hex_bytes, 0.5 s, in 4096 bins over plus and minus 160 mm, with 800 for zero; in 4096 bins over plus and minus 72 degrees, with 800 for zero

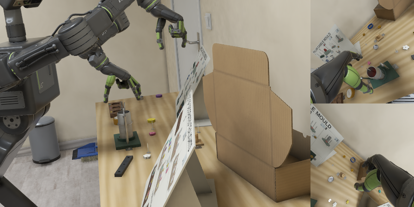R 41 174 1414, -2 99 -10, 99 3 12, 39, tips 15 10 125, 15 83 125, 6 44 74, -10 41 66, -22 39 59. L -158 358 1487, -3 100 7, -99 -2 -15, 96, tips 15 12 123, 24 -106 124, 6 -106 125, -10 -41 66, -22 -39 59. Base. Camera 525, -3 25 97, 99 10 0

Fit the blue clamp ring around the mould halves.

8207FF7F880080080097E8008008008008008008008008008008008008008008007E67FF80080080080000080080080080080080080080080080080080080080080081E7C47D3
